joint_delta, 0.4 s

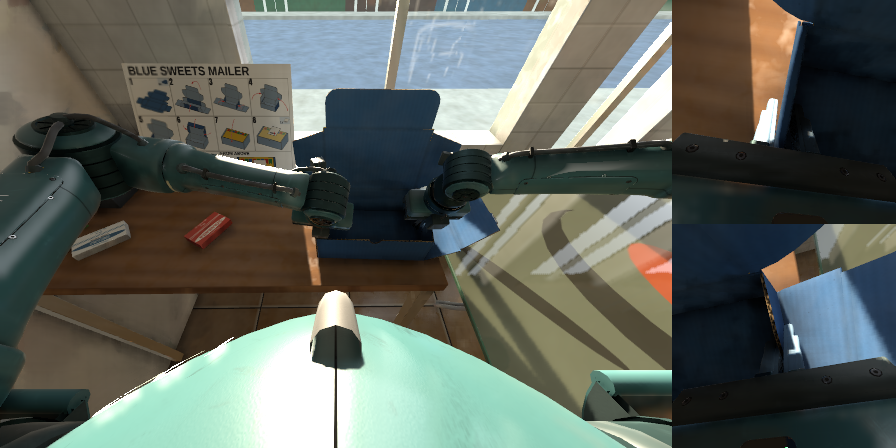R joints 102 50 -115 121 65 -66 77, 462 -194 25, 40 0 -92, 0 -100 0, 2. L joints 90 18 -103 112 54 -89 94, 455 36 26, 53 11 -84, -3 -99 -15, 17. Torso joints 273. Base. Head 0 49. Camera 105 0 418, 66 0 -75, 0 -100 0

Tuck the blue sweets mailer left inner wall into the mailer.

R498498498495507499496501 L488492480491483502504502 T498 B500500500
